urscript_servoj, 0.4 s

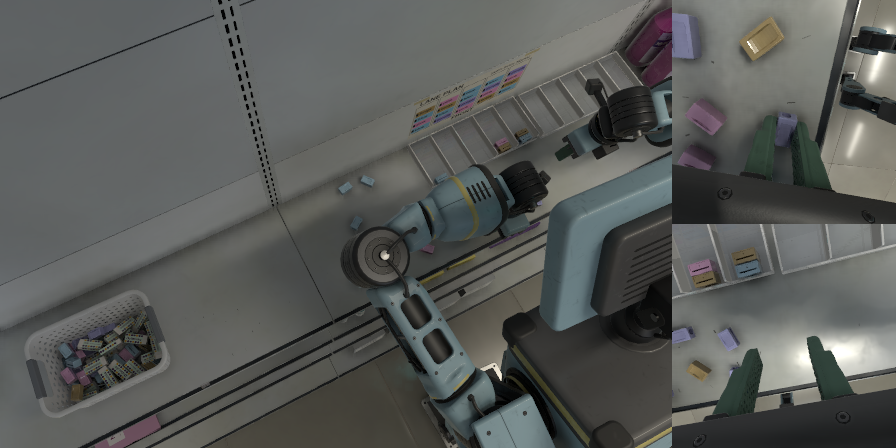R joints 123 49 -75 120 -84 102 -108, 437 -207 1092, 17 0 -99, 1 -100 0, 44. L joints 131 15 -97 110 -76 82 -2, 386 1 1015, 1 0 -100, -100 10 -1, 16. Torso joints 430. Base. Camera 177 485 2136, 30 -16 -94, -44 -90 1
servoj([2.1429, 0.8492, -1.3105, 2.0963, -1.4581, 1.7864, -1.8932]) # right
rq_move(154) # right
servoj([2.2912, 0.2580, -1.6916, 1.9231, -1.3228, 1.4303, -0.0368]) # left
rq_move(218) # left
set_torso([0.430])
set_base([0.000, 0.000, 0.0000])

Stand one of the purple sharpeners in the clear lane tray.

servoj([2.1422, 0.8474, -1.3077, 2.0979, -1.4572, 1.7828, -1.8977]) # right
servoj([2.3099, 0.2649, -1.6642, 1.9142, -1.2923, 1.4544, -0.0611]) # left
rq_move(228) # left
set_base([0.000, 0.000, 0.0001])
